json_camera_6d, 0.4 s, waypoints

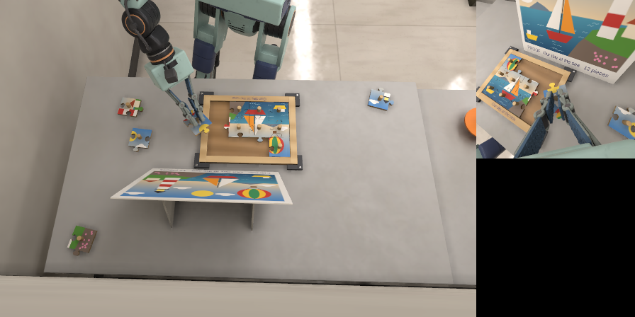R -116 -115 902, 34 69 63, -78 58 -22, 10. Base. Camera 895, -1 -35 -94
{"arm": {"position": [-0.116, -0.115, 0.902], "rotation": [0.519, 0.423, -0.742, -0.783, 0.584, -0.215], "gripper": 0.010}, "base": [0.000, 0.000, 0.000]}

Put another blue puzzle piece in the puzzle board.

{"arm": {"position": [-0.064, -0.085, 0.891], "rotation": [0.146, 0.582, -0.800, -0.984, 0.169, -0.057], "gripper": 0.000}, "base": [0.000, 0.000, 0.000]}
